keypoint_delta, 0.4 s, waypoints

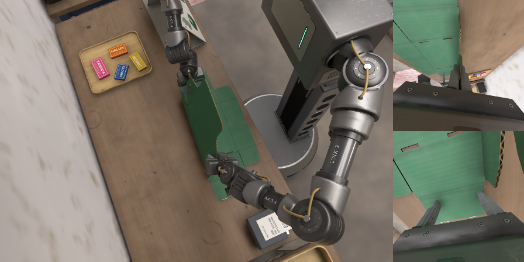R -101 1310 696, 0 100 0, -95 0 -30, 88. L -17 1179 326, -36 77 52, -93 -34 -14, 3. Base. Camera 1325, -6 94 35, 100 6 0

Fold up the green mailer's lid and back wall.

R500514502500500499500500499 L429496482560517511570498518 B500500500
